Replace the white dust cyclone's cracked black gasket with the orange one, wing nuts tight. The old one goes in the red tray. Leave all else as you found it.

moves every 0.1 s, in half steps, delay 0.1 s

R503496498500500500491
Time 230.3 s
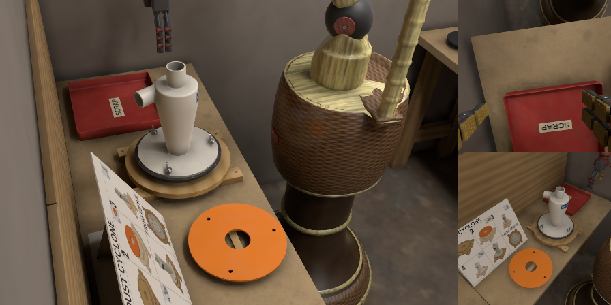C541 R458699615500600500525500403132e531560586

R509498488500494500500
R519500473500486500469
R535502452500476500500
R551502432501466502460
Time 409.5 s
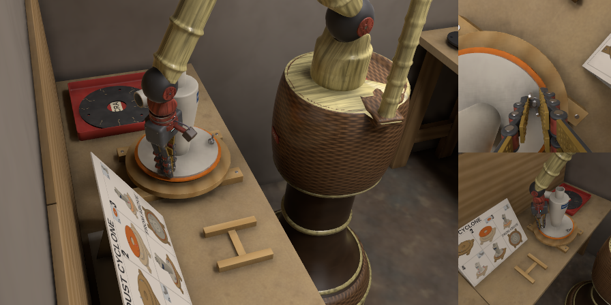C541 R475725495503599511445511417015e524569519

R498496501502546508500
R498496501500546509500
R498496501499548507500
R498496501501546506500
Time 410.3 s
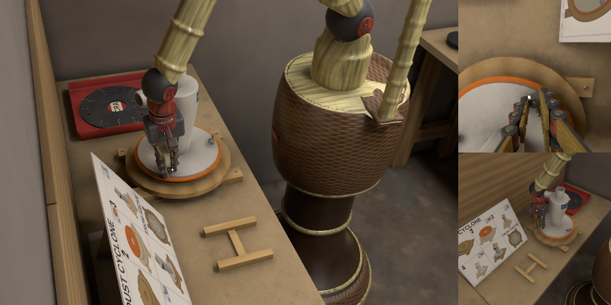C541 R475725495503599511408507463015e524570519

R501496502500496500500
hold
hold
hold
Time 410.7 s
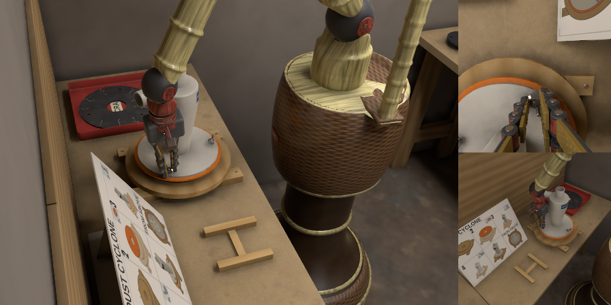C541 R475725495503599511407507464015e524570519

hold
R501496502500498500519
hold
hold
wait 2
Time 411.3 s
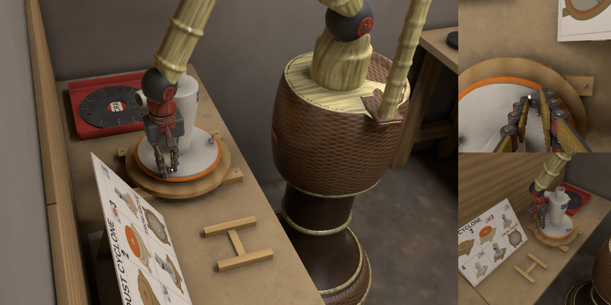C541 R475725495503599511407507464020e524570519

hold
R502498503
hold
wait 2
R502478503
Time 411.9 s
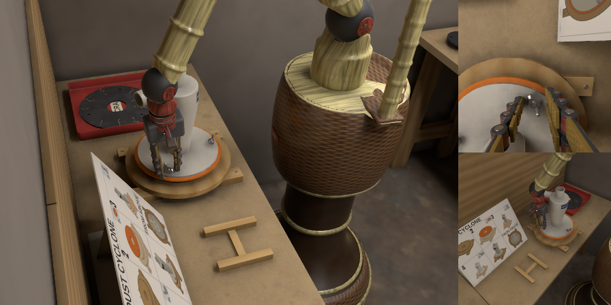C541 R475725495503599511407507463034e524569519

R502456499500500500503
R500446475498500501503
R504450454498498501527
R528446452496494500500
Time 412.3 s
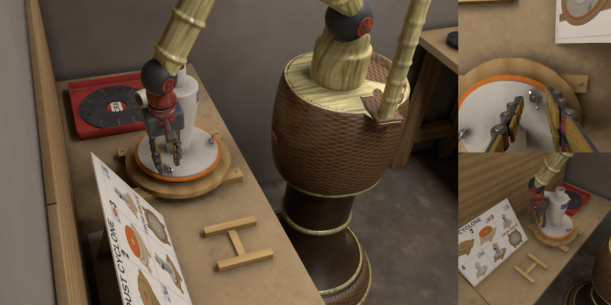C541 R475718493502599511407506463034e528566520

R556440461493490499540
R574436476489486501540
R582436486489484501540
R584438494491486500540
